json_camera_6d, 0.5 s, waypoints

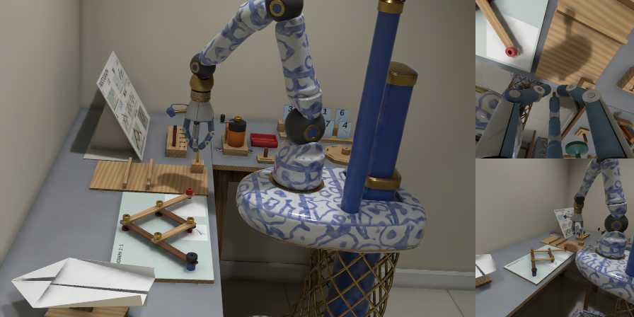R -126 -38 1837, -10 91 40, 8 -40 92, 12, tips 0 -16 145, 11 6 145, -12 7 145. Base. Camera 862, 10 -91 -40
{"arm": {"position": [-0.126, -0.038, 1.837], "rotation": [-0.992, -0.125, 0.028, 0.076, -0.396, 0.915], "gripper": 0.012, "thumb": [0.000, -0.016, 0.145], "index": [0.011, 0.006, 0.145], "middle": [-0.012, 0.007, 0.145]}, "base": [0.000, 0.000, 0.000]}

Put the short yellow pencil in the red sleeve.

{"arm": {"position": [-0.120, -0.075, 1.945], "rotation": [-0.992, -0.124, 0.029, 0.077, -0.402, 0.912], "gripper": 0.020, "thumb": [0.000, -0.017, 0.146], "index": [0.015, 0.009, 0.146], "middle": [-0.016, 0.009, 0.146]}, "base": [0.000, 0.000, 0.000]}
